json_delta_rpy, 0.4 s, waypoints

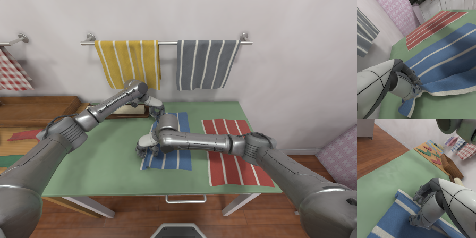R 473 147 820, -1 -1 -100, 4 100 -1, 39, tips 14 23 134, 25 78 135, 6 79 135, -12 79 131. L 709 130 844, -2 7 -100, -13 99 7, 0, tips 18 -49 132, 26 -60 136, 8 -58 135, -11 -51 131. Base. Head 0 46. Camera 137 1 1426, 69 0 -72, 0 -100 0

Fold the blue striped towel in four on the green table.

{"right": {"position": {"x": -0.2, "y": 0.9, "z": -3.5}, "rotation": {"roll": 0.1, "pitch": 0.0, "yaw": 0.0}, "grip": 0.39, "thumb": {"thumb_x": 0.0, "thumb_y": -1.0, "thumb_z": 0.0}, "index": {"index_x": 0.0, "index_y": 1.0, "index_z": 0.0}, "middle": {"middle_x": -0.1, "middle_y": -0.7, "middle_z": -0.4}, "ring": {"ring_x": 0.0, "ring_y": 0.1, "ring_z": 0.0}}, "left": {"position": {"x": 0.0, "y": -0.2, "z": -0.1}, "thumb": {"thumb_x": 3.0, "thumb_y": -28.9, "thumb_z": -15.2}, "index": {"index_x": -5.3, "index_y": 22.9, "index_z": -11.0}, "middle": {"middle_x": -1.9, "middle_y": 11.9, "middle_z": -6.0}, "ring": {"ring_x": 0.0, "ring_y": 0.1, "ring_z": 0.0}}, "base": {"forward": 0.1, "left": 0.0, "turn_left": 0.0}}
